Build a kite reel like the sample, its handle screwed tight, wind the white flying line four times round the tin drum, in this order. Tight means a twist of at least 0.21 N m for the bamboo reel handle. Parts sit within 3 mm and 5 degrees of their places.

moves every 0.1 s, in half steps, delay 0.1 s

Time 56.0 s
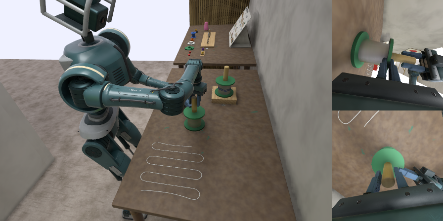C538 R524657456500600500417500556036e497598386 L520670465533499405499400500007e435658547

hold
hold
hold
R503500499500508500500
R503500499500546500500
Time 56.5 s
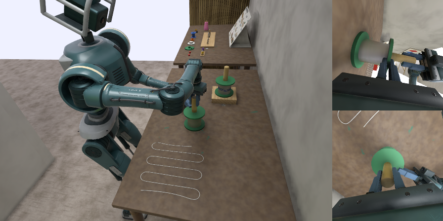C538 R524657456500600500417500557027e497598386 L520670465533499405499400500007e435658547

R503500499500588500500
R503500499500608500500
R501500498500612500500
R501500498500612500500
R501500498498612499500
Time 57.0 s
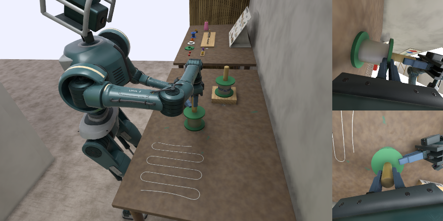C538 R524657456500600500488500599027e497599386 L520670465533499405500400501007e435658547

R503500499498612499500e497516501
R503500499500612500500
R501500498500612500500
R501500498498610499500
R501500498497610501500
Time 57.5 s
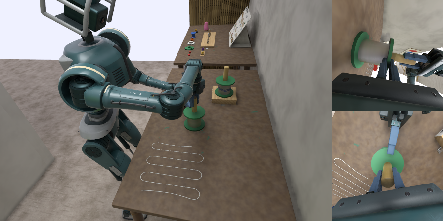C538 R524657456500600500580499560027e497603386 L520670465533499405500400500007e435658547

R501500498499610502500
R501500498499612502500
R501500498497612501500
R500500500497612501500
R500502500499610502500
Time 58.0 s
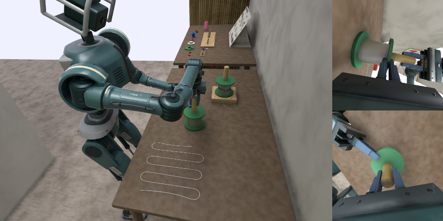C538 R524657456500600500592500461027e496605386 L520670465533499405500400501007e435658547

R501502498500610500500
R500502500499610502500
R500500500499610502500
R500502500499612502500
R500502500499612502500
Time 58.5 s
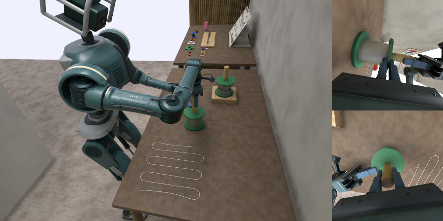C538 R524657456501600500512500401027e496608387 L520670465533499405500400501007e435658547

R500502500499610502500
R500502500500612500500e495520504
R500502500500612500500
R500500500499612502500
R500500500499610502500
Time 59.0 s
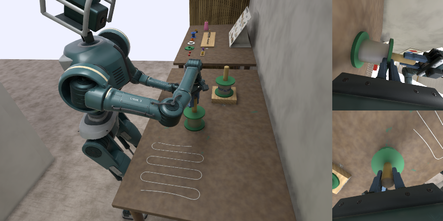C538 R524657456501600500420500440027e495612388 L520670465533499405499400500007e435658547

R500502500500610500500
R500502500500602500500
R500500500500564500500
hold
hold
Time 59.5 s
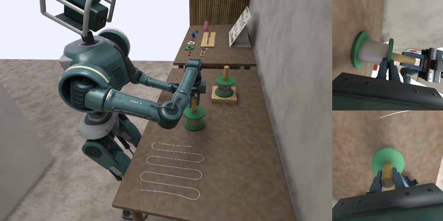C538 R524657456501600500401501516027e493616389 L520670465533499405499400500007e435658547

hold
R502500501500500500510
R502500501500500500509
hold
R500502500
R500502500500488500500
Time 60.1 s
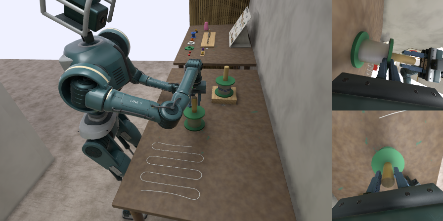C538 R524657456501600500401501516036e493616389 L520670465533499405499400500007e435658547

R500500500500466500500
R500498500502438501500
R500500500502410501500
R500500500500394500500
R501500498500390500500
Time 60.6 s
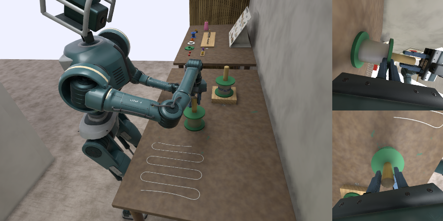C538 R524657456500600501404500472036e494614388 L520670465533499405499400500007e435658547

R501500498500390500500
R501500498500390500500
R499500502500388500500
R500500500500388500500
R500500500502390501500
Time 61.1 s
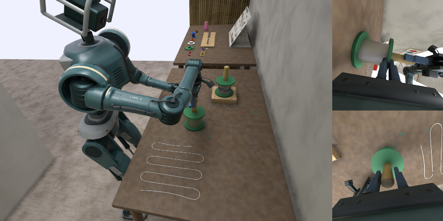C538 R524657456500600500476500403036e495609387 L520670465533499405499400500007e435658547

R502500501502390501500
R502500501500390500500
R500500500500390500500
R500500500502390501500
R500502500502388501500
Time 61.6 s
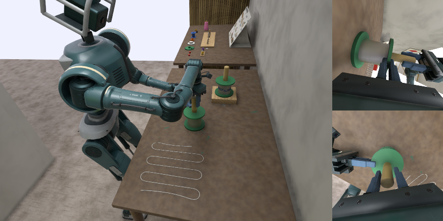C538 R524657456500600500572500430036e496605387 L520670465533499405499400500007e435658547

R502500501500390500500
R500500500500390500500
R500500500502388501500
R500500500502390501500
R500500500500390500500
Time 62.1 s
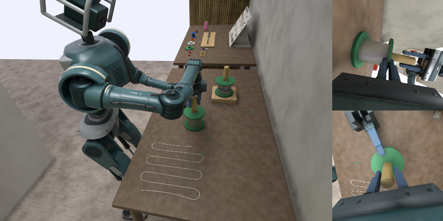C538 R524657456500600500596500528036e497602386 L520670465533499405499400500007e435658547

R500500500500390500500
R500500500502388501500
R500500500502388501500
R503500499500388500500
R502500501500390500500
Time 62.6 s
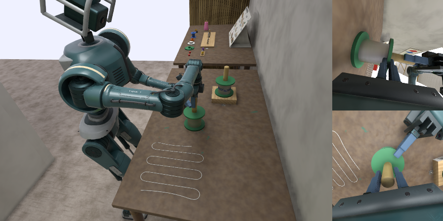C538 R524657456500600500524500597036e497600386 L520670465533499405499400500007e435658547

R500500500500390500500
R500500500500388500500
R500500500500402500500
R500500500502424501500
R500500500502452501500
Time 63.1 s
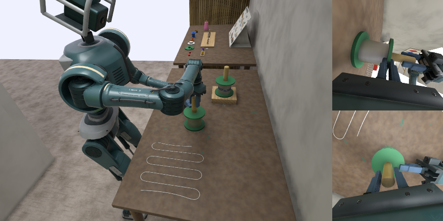C538 R524657456500600500431500572036e497598386 L520670465533499405499400500007e435658547

R500500500500480500500
hold
hold
R502500501500500500478
hold
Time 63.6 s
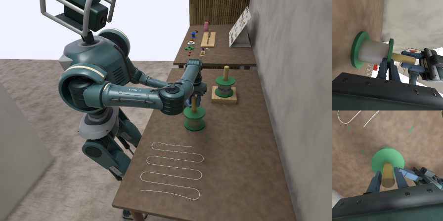C538 R524657456500600500417500556036e497598386 L520670465533499405499400500007e435658547

R500500500
hold
R501500498500524500500
R501500498500568500500
R501500498500600500500
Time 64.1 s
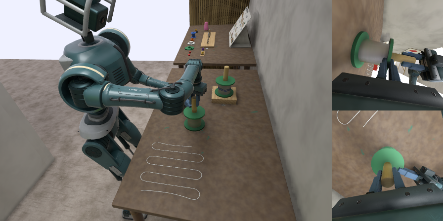C538 R524657456500600500421500561027e497598386 L520670465533499405499400500007e435658547

R501500498500610500500e499516502
R501500498498610499500
R501500498497612501500
R501500498499612502500
R501502498500610500500
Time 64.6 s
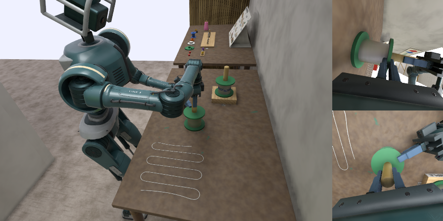C538 R524657456500600500508500600027e497601386 L520670465533499405499400501007e435658547

R500502500498610499500
R500500500497612501500
R501500498499610502500
R501502498500610500500
R500502500498612499500
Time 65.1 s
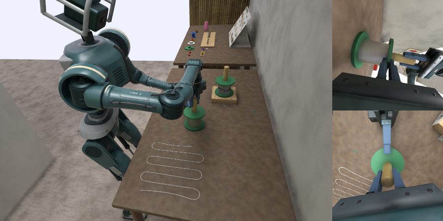C538 R524657456500600500590500543027e497603386 L520670465533499405500400501007e435658547

R500502500499612502500
R500502500499612502500
R500502500499610502500
R500502500499610502500
R500502500499612502500
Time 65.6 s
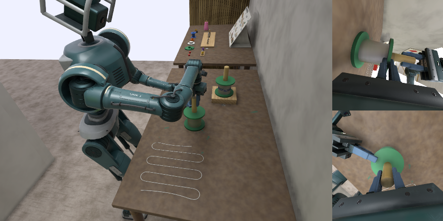C538 R524657456500600500582500443027e496605386 L520670465533499405500400500007e435658547

R500502500499610502500
R501502498499610502500
R501502498499612502500e495520504
R501502498499610502500
R500502500499612502500
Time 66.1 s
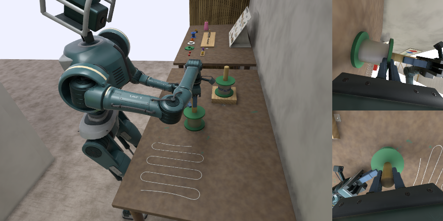C538 R524657456501600500492500400027e495609387 L520670465533499405500400500007e435658547

R500502500499612502500
R501502498499610502500
R501502498499612502500
R501502498500612500500
R501502498500610500500
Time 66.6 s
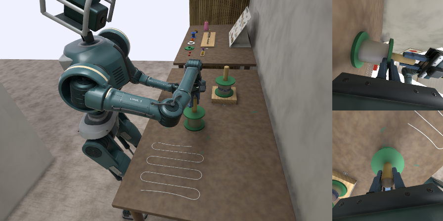C538 R524657456501600500410500457027e494614388 L520670465533499405500400500007e435657547

R501502498499584502500
R501502498499542502500
hold
hold
R501502498500498500510
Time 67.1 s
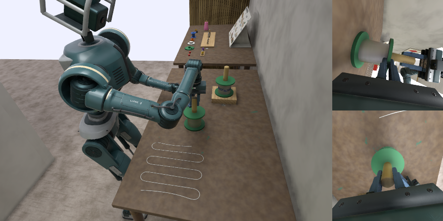C538 R524657456500600500401500516027e493616389 L520670465533499405499400500007e435657547

R501502498500498500509
hold
hold
R499498502499492502500
R499498502500454500500
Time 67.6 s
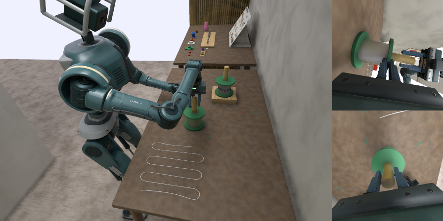C538 R524658456501600500401501515036e493616389 L520670465533499405499400500007e435657547

R502500501502414501500
R502502501502394501500
R500500500500388500500
R500500500500388500500
R501500498500390500500
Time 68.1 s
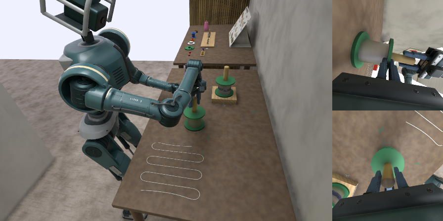C538 R524658456500600500418500443036e494612388 L520670465533499405499400500007e435657547

R501500498502390501500
R500500500502390501500
R500500500500390500500
R500500500501388498500
R500500500502390501500
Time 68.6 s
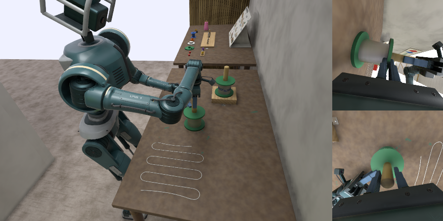C538 R524658456500600500508500400036e496608387 L520670465533499405499400500007e435657547

R500500500502390501500
R502500501500390500500
R500500500500388500500
R501500503502388501500
R502500501502390501500
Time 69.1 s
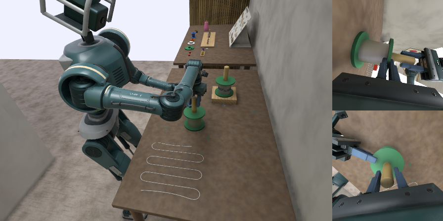C538 R524658456500600500590500457036e496604387 L520670465533499405499400500007e435657547

R500500500500390500500
R500500500500390500500
R500500500502390501500
R500500500502390501500
R501500498500390500500
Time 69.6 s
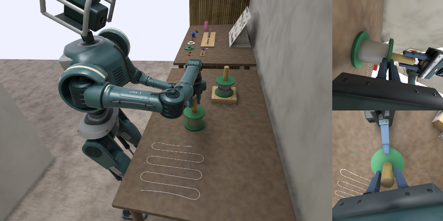C538 R524658456500600500583500557036e497602386 L520670465533499405499400500007e435657547

R501500498500388500500
R500500500502388501500
R500500500502390501500
R500500500500390500500
R502500501500390500500
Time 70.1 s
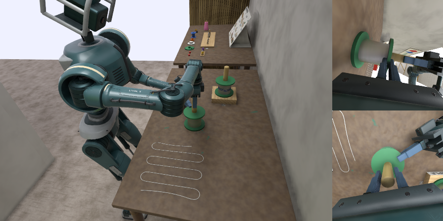C538 R524657456500600500493500600036e497599386 L520670465533499405499400500007e435657547

R502500501500390500500
R500500500500398500500
R500500500500436500500
R500500500500478500500
hold
